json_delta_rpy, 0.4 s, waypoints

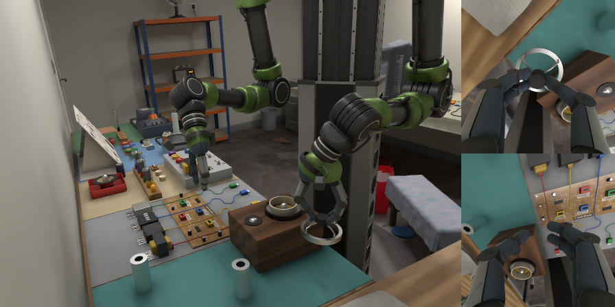R 359 -214 957, 0 0 -100, -61 -79 0, 28, tips 0 -23 145, 12 22 146, -12 22 147. L 326 102 924, -1 5 -100, 26 -96 -5, 21, tips 0 19 145, 12 -18 146, -12 -19 147. Base. Camera 961 326 1327, -76 -55 -35, -57 82 -7

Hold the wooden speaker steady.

{"right": {"position": {"x": 0.5, "y": 0.0, "z": -0.1}, "thumb": {"thumb_x": 0.0, "thumb_y": 0.2, "thumb_z": -0.1}, "index": {"index_x": 0.0, "index_y": -0.2, "index_z": 0.2}, "middle": {"middle_x": 0.0, "middle_y": -0.4, "middle_z": -0.1}}, "left": {"position": {"x": -44.3, "y": -79.2, "z": 37.1}, "rotation": {"roll": -2.1, "pitch": -0.3, "yaw": -15.7}, "grip": 0.05, "thumb": {"thumb_x": 0.0, "thumb_y": -12.5, "thumb_z": -4.1}, "index": {"index_x": 0.0, "index_y": 10.0, "index_z": -3.4}, "middle": {"middle_x": 0.0, "middle_y": 11.1, "middle_z": -3.5}}, "base": {"forward": 0.2, "left": 0.0, "turn_left": 0.0}}
